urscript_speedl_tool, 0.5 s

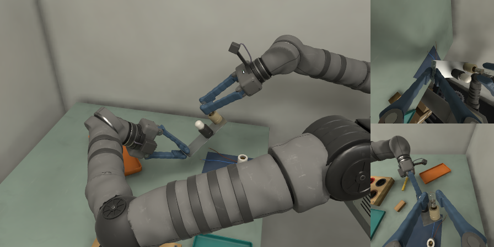R 54 528 819, -79 61 1, -2 -4 100, 21. L -12 646 755, 77 57 28, 51 -82 27, 1. Camera 733, -1 59 81, 100 1 0

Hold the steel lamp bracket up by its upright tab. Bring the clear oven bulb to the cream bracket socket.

speedl(in_tool([-0.025, -0.003, -0.001, -0.14, 0.00, 0.00]), a=5) # right
rq_move(222) # right
speedl(in_tool([0.000, 0.000, 0.000, 0.00, 0.00, 0.00]), a=5) # left
rq_move(254) # left
